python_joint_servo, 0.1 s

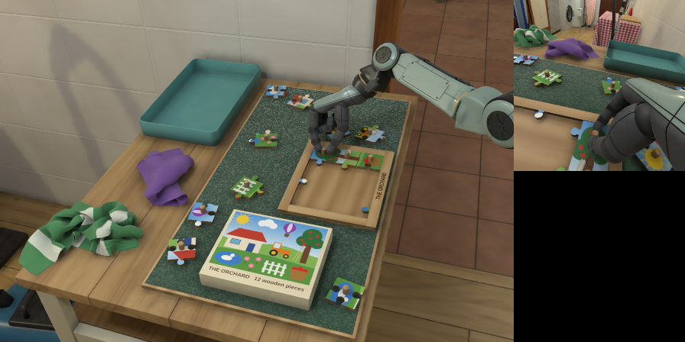R joints 6 14 78 38 -73 -27, 613 102 864, -20 37 -91, 91 42 -3, 3, tips 20 40 148, 22 69 150, 8 55 76, -14 51 67. Torso joints 760. Camera -191 860 1674, 64 -44 -62, -60 -80 -6
arm.servo_j([0.108, 0.248, 1.367, 0.663, -1.280, -0.478])
arm.gripper.move(0.003)
arm.move_thumb(0.020, 0.040, 0.148)
arm.move_index(0.022, 0.069, 0.150)
arm.move_middle(0.008, 0.055, 0.076)
arm.move_ring(-0.014, 0.051, 0.067)
torso.move(0.760)

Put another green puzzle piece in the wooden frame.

arm.servo_j([0.107, 0.251, 1.387, 0.658, -1.305, -0.473])
arm.gripper.move(0.005)
arm.move_thumb(0.020, 0.038, 0.148)
arm.move_index(0.021, 0.071, 0.150)
arm.move_middle(0.008, 0.054, 0.076)
arm.move_ring(-0.013, 0.051, 0.068)
